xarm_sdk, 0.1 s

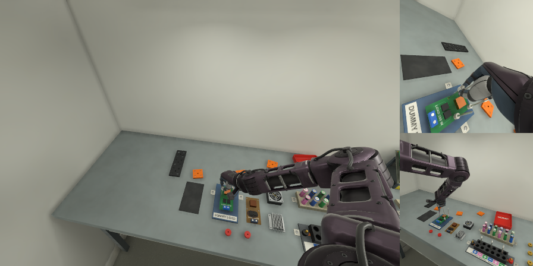R 446 -291 101, 7 10 -99, 100 4 7, 0, tips 13 31 105, 13 50 105, 6 37 55, -8 35 49, -18 35 44. Base. Camera 127 -38 758, 69 -30 -66, -41 -91 0
arm.set_servo_cartesian([445.8, -291.0, 101.4, 175.9, -5.7, 92.7])
arm.set_gripper_position(0)
arm.move_thumb(13.4, 31.2, 104.8)
arm.move_index(13.1, 49.8, 105.3)
arm.move_middle(5.8, 37.2, 55.4)
arm.move_ring(-8.0, 35.4, 49.1)
arm.move_little(-18.4, 34.9, 44.2)
base.move(0.0, 0.0, 0.0)

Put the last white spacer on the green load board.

arm.set_servo_cartesian([445.6, -290.9, 78.1, 175.9, -5.7, 92.5])
arm.move_thumb(13.7, 38.5, 102.7)
arm.move_index(14.3, 42.8, 103.2)
arm.move_middle(5.8, 37.2, 55.3)
arm.move_ring(-8.1, 35.0, 49.7)
arm.move_little(-18.2, 34.9, 44.1)
base.move(-0.1, 0.0, 0.0)
